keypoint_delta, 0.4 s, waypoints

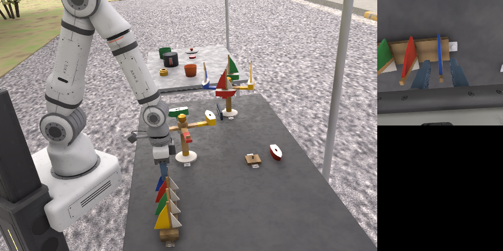R -134 632 895, 0 100 1, -8 -1 100, 33. Base. Camera 737, -4 46 89, 100 9 0

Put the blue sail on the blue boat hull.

R500526501502499500501499500 B500500500
